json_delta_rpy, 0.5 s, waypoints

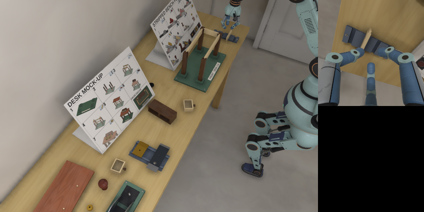R 507 -214 95, 3 0 -100, 100 -6 4, 31, tips 0 -24 147, 20 12 147, -20 12 147. Base. Camera 224 1213 1167, 28 -53 -80, -88 -47 1

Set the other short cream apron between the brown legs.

{"arm": {"position": {"x": -9.3, "y": -6.3, "z": -11.4}, "rotation": {"roll": 0.0, "pitch": 2.2, "yaw": 3.0}, "thumb": {"thumb_x": 0.0, "thumb_y": 0.3, "thumb_z": 0.1}, "index": {"index_x": 0.2, "index_y": 0.2, "index_z": 0.1}, "middle": {"middle_x": -0.3, "middle_y": 0.2, "middle_z": 0.1}}, "base": {"forward": 0.1, "left": 0.1, "turn_left": 0.0}}
